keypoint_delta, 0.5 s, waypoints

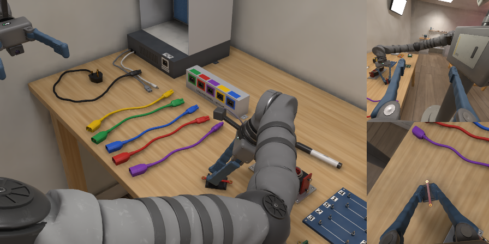R 77 726 743, -49 86 11, 22 1 98, 18. L -316 403 755, 61 7 -79, -79 2 -61, 124. Camera 756, 0 60 80, 100 1 0

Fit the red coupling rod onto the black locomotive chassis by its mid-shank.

R500509500503501509499501491 L500500500
